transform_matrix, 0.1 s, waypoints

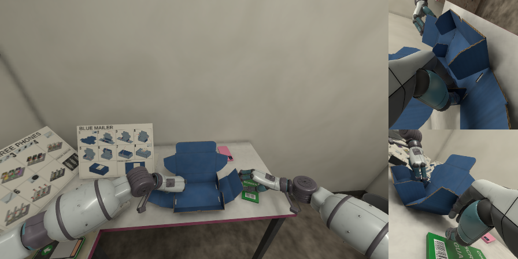R 677 -253 50, 32 54 -78, 42 66 63, 23, tips 21 36 153, 30 80 155, 6 80 155. L 682 85 43, 61 3 -79, -6 100 -1, 0, tips 22 -49 152, 30 -67 154, 6 -66 154. Base. Head -1 31. Camera 190 -1 674, 86 -1 -52, -1 -100 0
right matrix: -0.849 0.418 0.323 0.677 0.528 0.658 0.537 -0.253 0.012 0.627 -0.779 0.050; gripper: 0.023; thumb: 0.021 0.036 0.153; index: 0.030 0.080 0.155; middle: 0.006 0.080 0.155
left matrix: -0.790 -0.059 0.610 0.682 -0.052 0.998 0.029 0.085 -0.610 -0.009 -0.792 0.043; gripper: 0.000; thumb: 0.022 -0.049 0.152; index: 0.030 -0.067 0.154; middle: 0.006 -0.066 0.154
base: 0.000 0.000 0.000
head: -0.012 0.544

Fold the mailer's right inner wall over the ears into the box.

right matrix: -0.849 0.397 0.348 0.676 0.528 0.617 0.584 -0.227 0.017 0.679 -0.734 0.059; gripper: 0.029; thumb: 0.021 0.035 0.153; index: 0.030 0.085 0.155; middle: 0.006 0.083 0.155
left matrix: -0.800 -0.057 0.598 0.683 -0.048 0.998 0.030 0.085 -0.599 -0.005 -0.801 0.038; thumb: 0.030 -0.073 0.142; index: 0.029 -0.049 0.146; middle: 0.006 -0.060 0.151
base: 0.000 0.000 0.001
